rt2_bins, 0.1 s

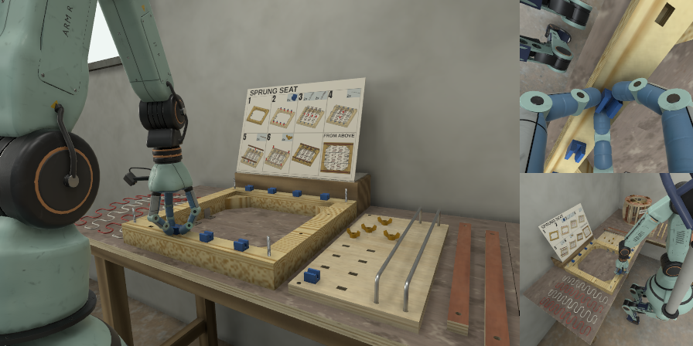R 251 85 43, 1 0 -100, 100 -3 1, 19, tips 0 -15 142, 18 5 143, -18 5 143. Base. Camera -201 -458 283, 81 56 -18, 56 -83 -4

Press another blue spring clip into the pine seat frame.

0 128 128 130 128 128 128 216 128 128 128 128 128 128 128 128 128 128 128 128
